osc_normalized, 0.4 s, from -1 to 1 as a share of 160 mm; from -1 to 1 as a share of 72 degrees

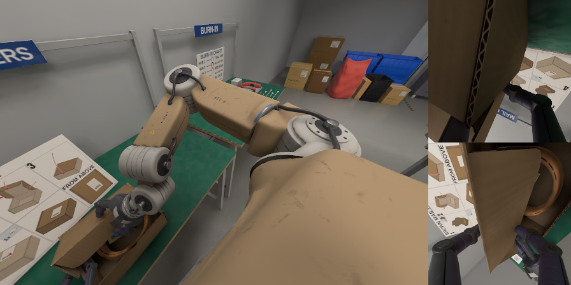R 394 -27 187, 60 43 -68, -75 -1 -67, 48, tips 0 -32 145, 0 32 146. L 418 86 104, 92 -37 -11, 33 90 -28, 0, tips 0 10 143, 0 -4 143. Base. Head -57 42. Camera 62 -69 632, 40 -62 -68, -83 -55 0

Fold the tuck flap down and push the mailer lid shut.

[-0.079, -0.006, -0.007, -0.002, 0.064, 0.001, 0.52, 0.000, 0.015, -0.002, 0.000, 0.014, 0.007, 0.000, 0.000, 0.000, 0.000, 0.000, 0.000, 1.00, 0.000, 0.073, 0.046, 0.000, -0.096, 0.090, 0.000, 0.000, 0.000, 0.000, 0.000]
